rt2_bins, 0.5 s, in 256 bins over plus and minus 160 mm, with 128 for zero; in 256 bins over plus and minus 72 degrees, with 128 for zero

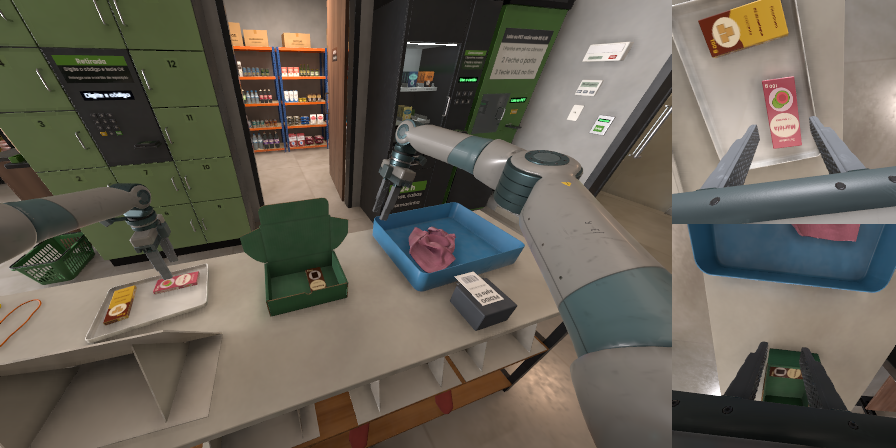R 762 -277 223, -8 28 -96, -99 -12 5, 46. L 767 434 85, 0 0 -100, 98 17 0, 73. Base. Camera 145 -15 620, 82 -14 -56, -17 -99 0

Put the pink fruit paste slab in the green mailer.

0 128 128 128 128 128 128 163 127 131 79 128 128 126 115 128 128 128
